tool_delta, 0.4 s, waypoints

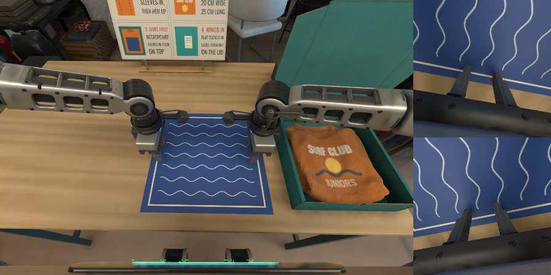R 136 470 275, 0 100 -1, 2 1 100, 41. L -140 469 280, 0 100 0, -2 0 -100, 39. Base. Head 0 55. Camera 1289, 0 82 57, 100 0 0

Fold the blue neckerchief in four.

R500500507 L500500507 B500500500
